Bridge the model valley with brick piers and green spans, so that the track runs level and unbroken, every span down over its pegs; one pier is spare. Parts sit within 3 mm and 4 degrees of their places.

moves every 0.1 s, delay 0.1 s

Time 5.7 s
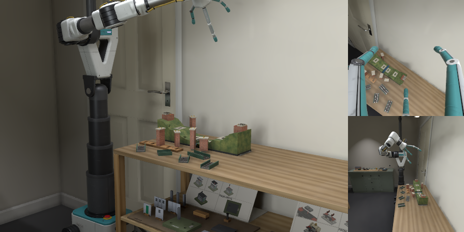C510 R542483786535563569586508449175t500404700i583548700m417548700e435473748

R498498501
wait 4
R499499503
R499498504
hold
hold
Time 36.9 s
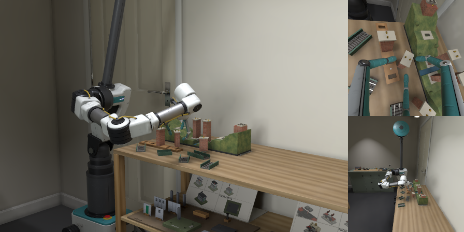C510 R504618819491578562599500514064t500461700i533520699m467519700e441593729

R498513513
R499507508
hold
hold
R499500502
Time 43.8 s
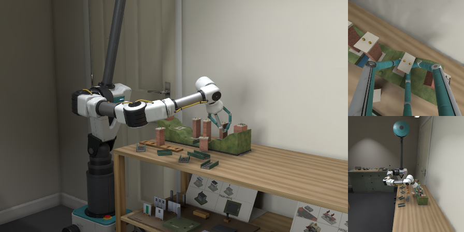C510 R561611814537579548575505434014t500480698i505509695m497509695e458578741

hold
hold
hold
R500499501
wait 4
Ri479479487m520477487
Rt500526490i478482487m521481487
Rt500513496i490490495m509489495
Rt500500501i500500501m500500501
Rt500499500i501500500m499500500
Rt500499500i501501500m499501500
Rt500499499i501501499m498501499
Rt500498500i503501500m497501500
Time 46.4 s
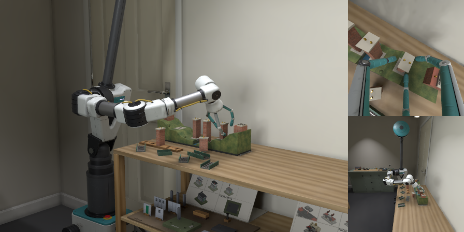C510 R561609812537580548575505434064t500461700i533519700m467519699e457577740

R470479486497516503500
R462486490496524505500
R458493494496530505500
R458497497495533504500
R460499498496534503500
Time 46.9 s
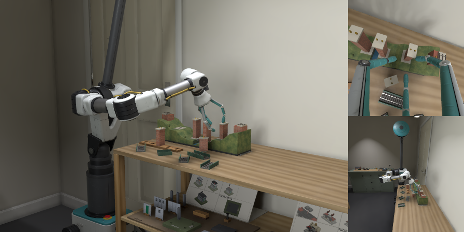C510 R548603806545583533553505415064t500461700i533519700m467519700e448568732

R462502499496535502500
R464506499497534500500
R466511499497533499500
R469515499498530497500
R473518499498527497500
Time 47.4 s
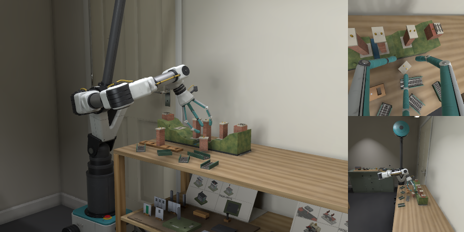C510 R533606803553584504507501400064t500461700i533519700m467519700e442556729

R479520500499522497500
R487520500499518497500
R495519500499512498500
R501516499499507499500
R504510499e503502502
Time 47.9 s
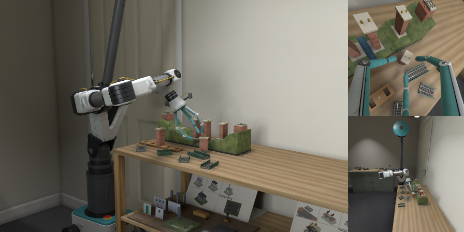C510 R527614801556582488479500402064t500461700i533519700m467519700e444553732

R503505500500502500500
hold
R500499502
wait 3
R500500501
R504506501500499500500
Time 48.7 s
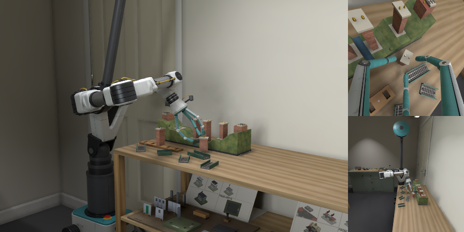C510 R527616801556582487477500403064t500461700i533519700m467519700e445553733

R509512500
R513518499500499500500
R514521499500499500500
R512519499
R510514499
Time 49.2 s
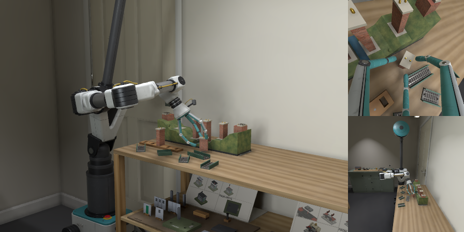C510 R532622800556582487478500402064t500461700i533519700m467519700e446556733

R506508500
hold
hold
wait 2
Rt500506500i495497500m505497500
Rt500511500i490494500m510494500
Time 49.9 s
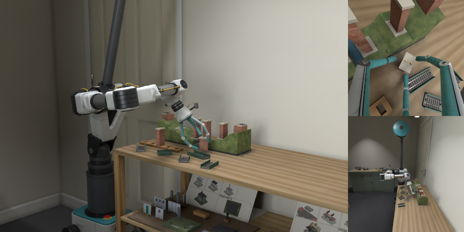C510 R534626800556582488478500402064t500461700i533519700m467519700e447559733

Rt500512500i490494500m511494500
Rt500512500i489494500m511494500
Rt500512500i489494500m510494500
Rt500505499i494496499m506497499
Rt500513495i484490493m516490493
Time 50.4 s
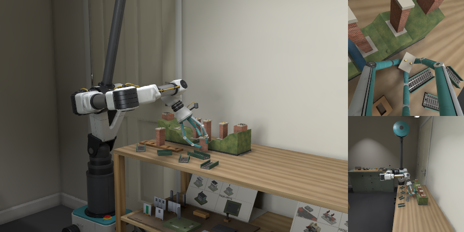C510 R534626800556582488478500402029t500479700i518511700m482511700e447559733

Rt500524490i473482486m528482486
Rt500530487i470479484m530479484
Rt500529489i477481487m524480487
Rt500530489i476480487m523480487
hold
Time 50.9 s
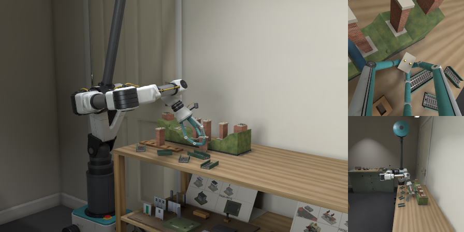C510 R534626800556582488478500402014t500481698i504509695m496509695e447559733

R499494502
R499485502
R498472505500498501500
R496460510500495502500
R493450517500490503500
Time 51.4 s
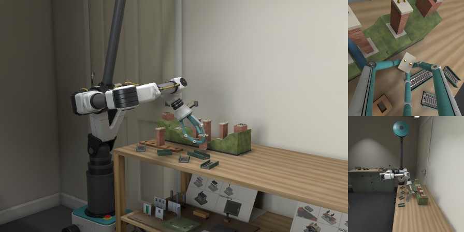C510 R533622800556582488479500402014t500481698i504510695m496510695e447557733

R490442524500484504500
R487437530500479504500
R485435534500475504500
R482439540501472504500
R480446546501470504500
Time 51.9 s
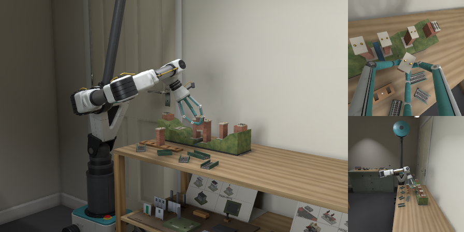C510 R529599810553585500501499400014t500481698i504510695m496510695e445548735

R477460554502469503500
R475476560502469501500e513501511
R473494563503469500500
R474508562503471499500
R475519557503474498500
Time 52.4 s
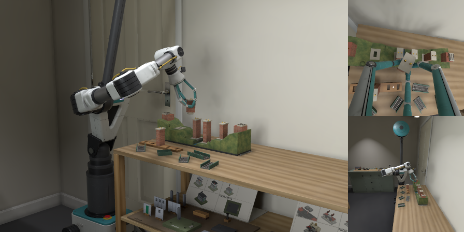C510 R519584833545586524544502410014t500481698i504510695m496510695e450545740

R478527551503477498500
R481530543503481498500
R484531537503484498500
R488530529503488498500
R491528522502491498500
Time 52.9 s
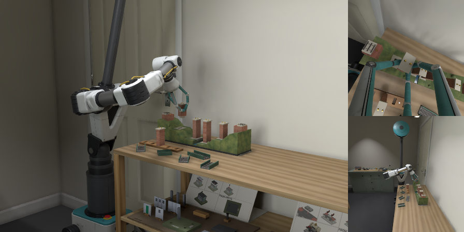C510 R510594855537584540570503429014t500481698i504510695m496510695e458555744

R494524514501494499500
R497519508
R498513504501498500500
hold
hold
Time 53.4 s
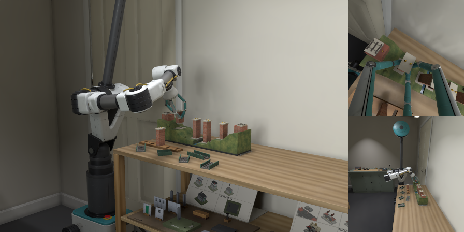C510 R507604861534582545576504435014t500481698i504510695m496510695e460562745

hold
hold
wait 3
R501500501499500500500
R502501501499500499500
R502502502
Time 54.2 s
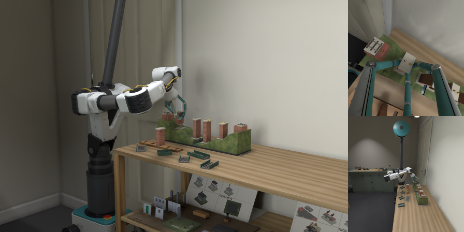C510 R507605861534582545576504436014t500481698i504510695m496510695e460563745

R501504502
R500506502
R500507501
R500507501
R500506501
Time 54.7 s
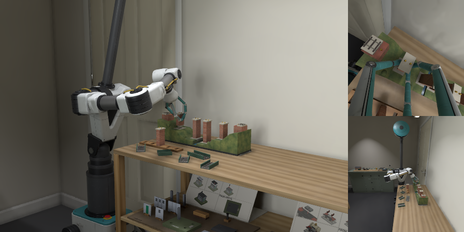C510 R508607861535582545577503436014t500481698i504510695m496510695e460564745

R499506502
R499506502
R499507501
R500507501i477479486m524479486
R500506501
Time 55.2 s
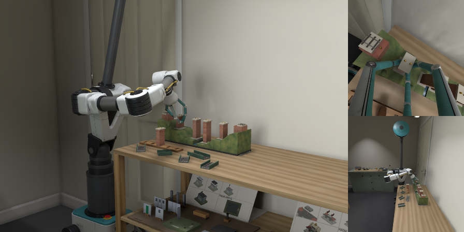C510 R508610861535582545577503436014t500481698i504510695m496510695e460566744

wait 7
Rt500515495i488489494m512489494
Rt500501500i500500501m500500501
Rt500499500i501500500m499500500
Rt500499500i501501500m499501500
Rt500499499i501500499m499500499
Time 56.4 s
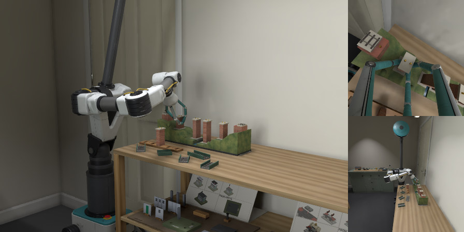C510 R508611861535582545576503436018t500478698i506511696m495511696e460567744

Rt500498500i502501500m498501500
Rt500490501i515505502m485505502
Rt500484501i523507503m477507503
Rt500483501i523508503m477508503
Rt500491500m486505501
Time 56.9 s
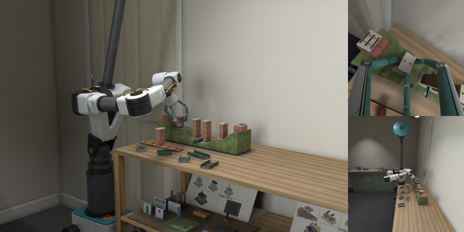C510 R508611861535582545577503436050t500464699i525517698m476517698e460567744

Rt500498500i506502500m493502500
Ri503500500
R498495499
R496488495
R492480486499500499500
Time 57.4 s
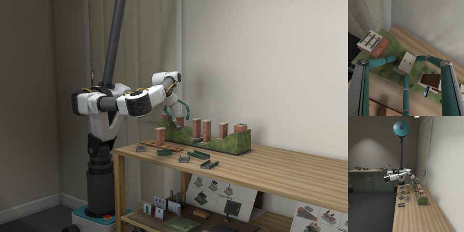C510 R508611860535582545577503436068t500459699i535520699m466520699e460567744

R487474475498501499500
R482473462497502499500e469484472
R478475449495504498500
R476480441494505497500
R474486436492506497500
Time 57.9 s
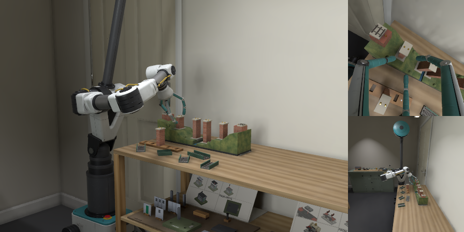C510 R502601846538583541575499433068t500459699i535520699m466520699e451561736

R474492435491507497500
R473497434490508497500
R474505435490508497500e436501468
R474514437490508496500e434508471
R477524442491508496500e436516475
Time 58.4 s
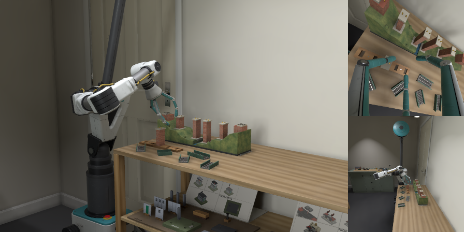C510 R491600817546585526567486427068t500459699i535520699m466520699e427559720

R479532449491507497500e441521479
R483537457492506498500e448522484
R486537464494505498500
R490534472495504498500
R495530479
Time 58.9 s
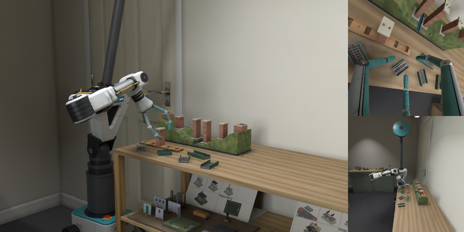C510 R484613796552584513559476423068t500459699i535520699m466520699e404566712

R499524487497502499500
R503519495
R505512499
R504506502
R502502502
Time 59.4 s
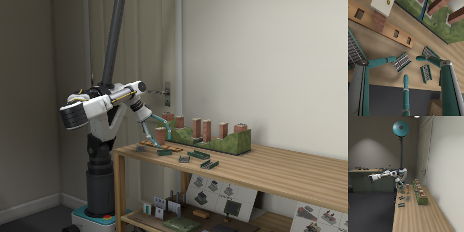C510 R484623791553584510557473423068t500459699i535520699m466520699e398572711

hold
hold
hold
R503505503
R507511504
R511518504500501501500
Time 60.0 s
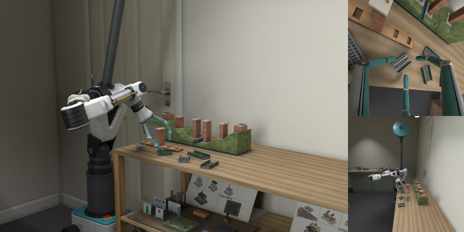C510 R485624791553584510557473423068t500459699i535520699m466520699e398573711

R512519504
R510517504
R508513504
hold
hold
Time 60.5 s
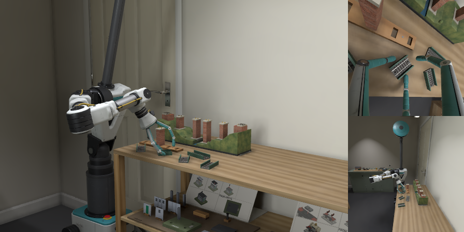C510 R489631792552585509557473422068t500459699i535520699m466520699e403577712

R500500501
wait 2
Rt500505500i495497500m504497500
Rt500511500i490495500m509495500
Rt500511500i490494500m510494500
Rt500501500i497499500m502499500
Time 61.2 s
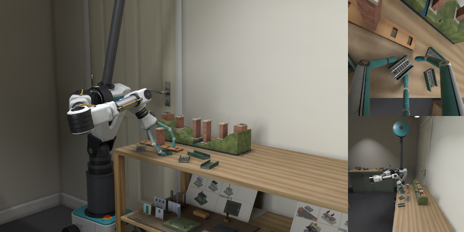C510 R489632792552585509557473422057t500465699i530517699m470517699e404578712

Rt500505499i493496498m507496499
Rt500506499i493496498m508495498
R501493502t500507499i493496498m508495498
R502484503t500507499i495497499m507493498
R508473509500502500500t500507499m507492498e516482504
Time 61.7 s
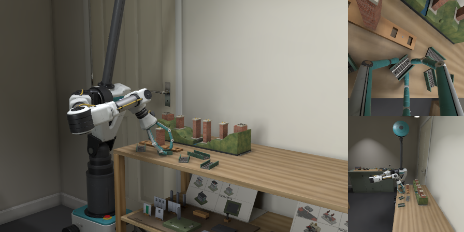C510 R489631792552585509557473422041t500470699i519511697m476517699e404578712

R519466519500507501500m507491498
R531462532500513502500
R542460542500520503500
R547458549499526503500
R550457553499531503500
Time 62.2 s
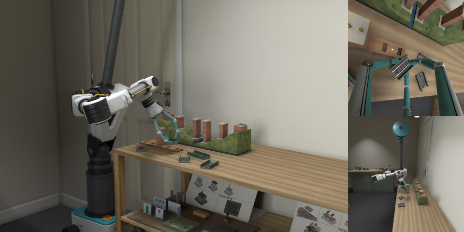C510 R498619800551586503547475416038t500471699i516509697m476516699e425567718

R551458554499533501500m506490498
R550460553499534500500e568450581
R547463550498532498500e549444581
R544466546498528497500e535447579
R540470542498524496500
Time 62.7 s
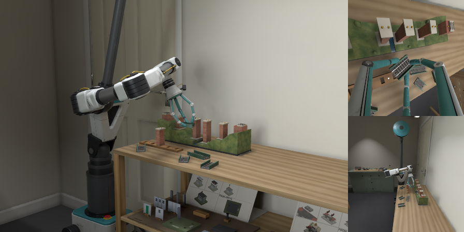C510 R519602819545587480506475403038t500471699i516509697m476516699e459545750

R537474537499519496500e516465565
R533480532499515497500e512474556
R528486527499511497500e509484544
R519494521500507497500
R511504512500504498500
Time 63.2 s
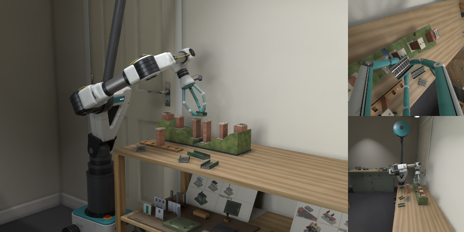C510 R534592833540585465477473407038t500471699i516509697m476516699e467530778

R504507505
hold
hold
hold
Rm505490498
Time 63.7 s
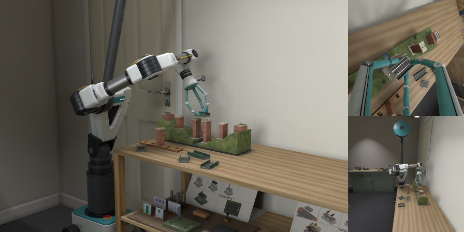C510 R537594836540584464474473407038t500471699i516509697m476516699e469531782

hold
hold
hold
R499500501
R498501501501502499500
R498502501501503498500
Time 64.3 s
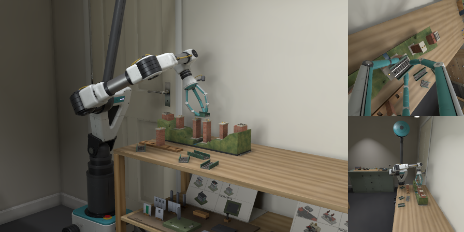C510 R537594836540584464474473407039t500471699i516509697m475515699e469531782

R498502501501503498500
R498502501
R499503501
R499504501
R499505501
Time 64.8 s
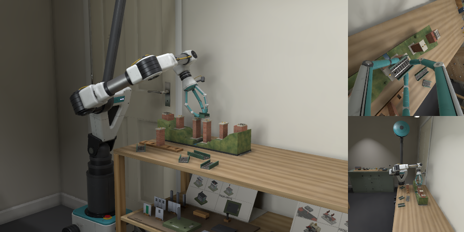C510 R536595836540584464470475408039t500471699i516509697m475515699e469531782

R499505501
R499505501
R500505500
R500505501
R500504501
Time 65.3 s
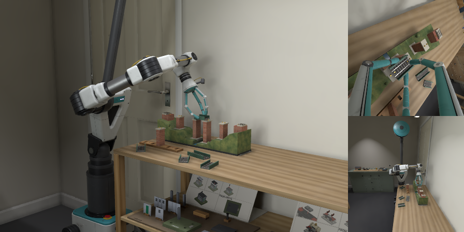C510 R536598836540584464470475408039t500471699i516509697m475515699e470532781

R499502501
hold
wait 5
Rt500504499m503496499
Rt500501500m500500501
Rt500499500i501501500m499500500
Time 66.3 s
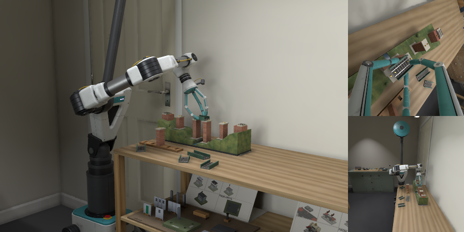C510 R536598836540584464470475408039t500471699i516509697m475516699e470533781

Rt500498500i502501500m498500500
Rt500497500i503502500m498500499
Rt500497500i503502500m497501500
Rt500492500i513507501m493503500
Rt500492500i515508502m492503500
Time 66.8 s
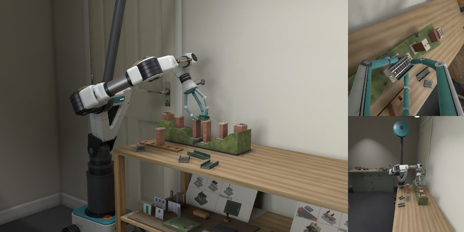C510 R536599836540584464470475408047t500466699i520512697m472518699e470533781

Rt500495500i512507502m495502500
hold
R497495503i502501500
R494487505
R489479499500501500500e488479499
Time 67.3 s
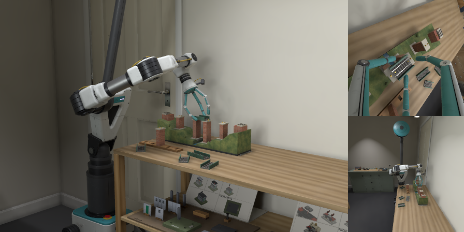C510 R536598836540584464470475408067t500460699i534520699m465520699e470533781

R486473483e481475486
R485473462499502499500e475478468
R485478444499503499500e474489454
R486487433499504500500e472495448
R486497428498505500500e471502445
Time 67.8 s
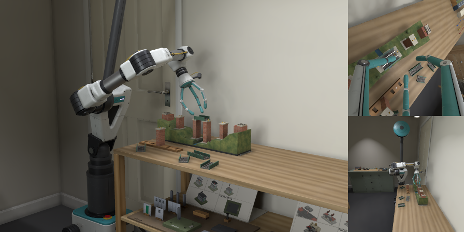C510 R531589824540583462468474409067t500460699i534520699m465520699e463525774

R486513431498505500500
R488531438498505500500
R490546449498505500500
R492555459497505500500
R494556468
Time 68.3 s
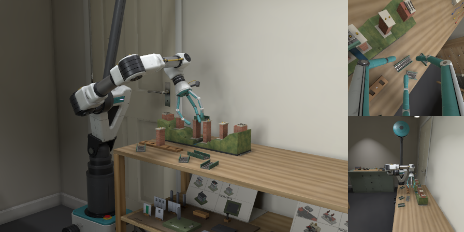C510 R526598797538582458462473412067t500460699i534520699m465520699e453529753

R496552474498503500500
R497545479
R499537482499502500500
R501529486
R503521490
